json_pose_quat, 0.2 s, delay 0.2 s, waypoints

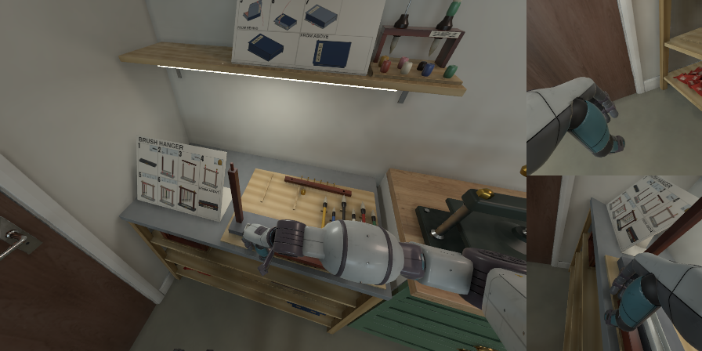R 463 11 833, 0 0 -100, 75 66 0, 34, tips 21 31 153, 30 85 154, 6 85 155. L 215 324 365, 25 1 -97, -25 -97 -7, 40, tips 21 -27 153, 30 -88 154, 6 -88 155. Base. Camera 131 -2 1537, 72 -2 -70, -3 -100 0
{"right": {"position": [0.463, 0.011, 0.833], "rotation": [0.001, 0.411, 0.912, -0.002], "gripper": 0.034, "thumb": [0.021, 0.031, 0.153], "index": [0.030, 0.085, 0.154], "middle": [0.006, 0.085, 0.155]}, "left": {"position": [0.215, 0.324, 0.365], "rotation": [0.020, -0.983, 0.128, -0.127], "gripper": 0.040, "thumb": [0.021, -0.027, 0.153], "index": [0.030, -0.088, 0.154], "middle": [0.006, -0.088, 0.155]}, "base": [0.000, 0.000, 0.000]}

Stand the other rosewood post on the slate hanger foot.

{"right": {"position": [0.454, -0.014, 0.833], "rotation": [0.002, 0.415, 0.910, -0.004], "gripper": 0.033, "thumb": [0.022, 0.031, 0.153], "middle": [0.006, 0.083, 0.154]}, "left": {"rotation": [0.019, -0.983, 0.129, -0.128], "thumb": [0.022, -0.027, 0.153], "index": [0.030, -0.088, 0.155], "middle": [0.006, -0.088, 0.154]}}
